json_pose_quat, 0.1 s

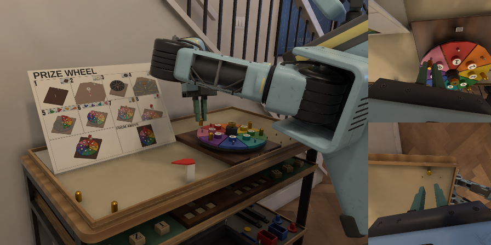R 379 -262 79, 0 0 -100, -96 -27 0, 24. L 509 152 105, -23 7 -97, -29 -96 0, 13. Base. Camera -234 851 408, 73 -61 -30, -64 -77 2
{"right": {"position": [0.379, -0.262, 0.079], "rotation": [0.001, -0.796, 0.606, 0.000], "gripper": 0.024}, "left": {"position": [0.509, 0.152, 0.105], "rotation": [0.020, -0.982, 0.144, 0.119], "gripper": 0.013}, "base": [0.000, 0.000, 0.000]}

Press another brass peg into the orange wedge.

{"right": {"position": [0.380, -0.287, 0.069], "rotation": [-0.001, -0.795, 0.606, -0.002]}, "left": {"position": [0.504, 0.151, 0.099], "rotation": [0.017, -0.984, 0.129, 0.122], "gripper": 0.000}}
